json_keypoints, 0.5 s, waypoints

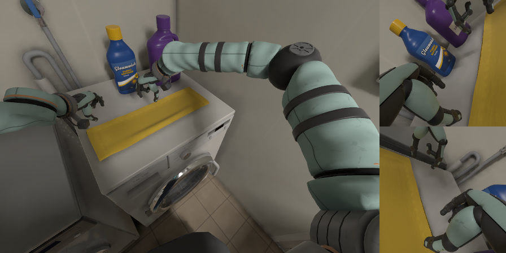R 643 -52 941, 6 5 -100, 57 82 8, 30, tips 12 10 104, 12 68 106, 5 37 62. L 626 122 927, 29 -9 -95, -86 42 -29, 30, tips 13 -10 104, 13 -68 105, 5 -36 62. Base. Head -20 38. Camera 184 -29 1290, 60 -27 -76, -34 -94 7
{"right": {"points": [635.0, -57.2, 1060.6, 628.5, -71.9, 939.1, 657.0, -31.2, 942.9], "thumb": [12.2, 10.0, 104.3], "index": [12.5, 68.4, 105.6], "middle": [5.4, 36.5, 62.4]}, "left": {"points": [592.2, 132.3, 1041.1, 605.2, 132.5, 919.3, 647.7, 111.5, 933.9], "thumb": [12.6, -10.2, 104.2], "index": [12.9, -68.4, 105.0], "middle": [5.3, -36.4, 62.4]}, "base": [0.0, 0.0, 0.000], "head": [-0.352, 0.659]}

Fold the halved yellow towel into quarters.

{"right": {"points": [542.7, 94.0, 1049.9, 542.1, 56.3, 933.2, 544.7, 106.0, 927.9], "thumb": [12.3, 10.3, 104.3], "index": [12.5, 68.1, 105.6], "middle": [5.3, 36.6, 61.9]}, "left": {"points": [587.9, 170.2, 1042.5, 589.1, 173.1, 920.0, 614.9, 131.7, 929.3], "thumb": [12.7, -9.9, 104.2], "index": [12.9, -68.6, 105.1], "middle": [5.2, -36.5, 62.9]}, "base": [0.0, -0.1, 0.000]}
